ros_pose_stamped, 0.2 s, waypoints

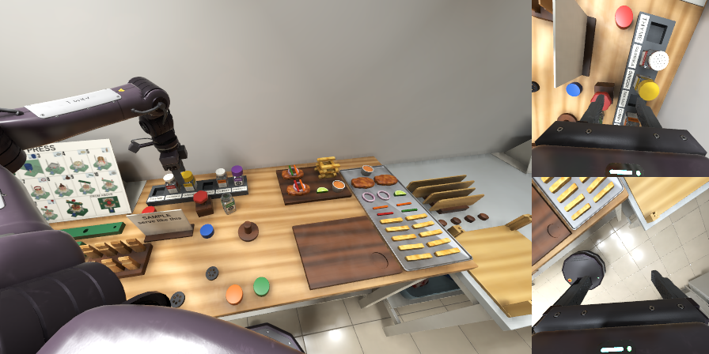R 364 -509 267, 0 1 -100, 0 -100 -1, 110. L 465 476 173, 0 1 -100, 80 59 1, 58. Base. Head 20 44. Camera 135 23 620, 67 25 -70, 34 -94 0
right_pose: {position: {x: 0.3635, y: -0.5091, z: 0.2666}, orientation: {x: -1.000, y: 0.000, z: 0.002, w: 0.003}}
right_gripper: {position: 0.1100}
left_pose: {position: {x: 0.4654, y: 0.4758, z: 0.1728}, orientation: {x: -0.450, y: -0.893, z: -0.004, w: 0.002}}
left_gripper: {position: 0.0576}
base: {forward: 0.0000, left: 0.0000, turn_left: 0.000}
head: {pan: 0.351, tilt: 0.775}

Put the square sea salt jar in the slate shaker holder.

right_pose: {position: {x: 0.3616, y: -0.5067, z: 0.2686}, orientation: {x: -1.000, y: 0.000, z: 0.001, w: 0.001}}
left_pose: {position: {x: 0.4635, y: 0.4781, z: 0.1724}, orientation: {x: -0.450, y: -0.893, z: -0.002, w: 0.000}}
base: {forward: -0.0135, left: 0.0246, turn_left: 0.001}
